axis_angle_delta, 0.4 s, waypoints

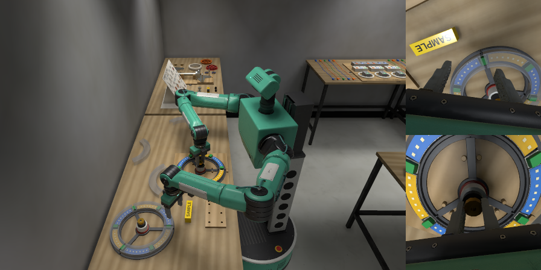R 404 -15 81, 0 0 -100, -89 -46 0, 27. L 578 338 128, 0 0 -100, 66 75 0, 73. Base. Camera 577 1145 1104, -13 -80 -58, -99 17 -1

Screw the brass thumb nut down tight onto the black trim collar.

right position: 0.0 0.0 0.1; rotation: 0.09 -0.89 0.45 0.4; gripper: 3.8
left position: 0.0 0.0 0.0; rotation: 0.47 0.31 -0.82 0.6
base: 0.0 0.0 0.0
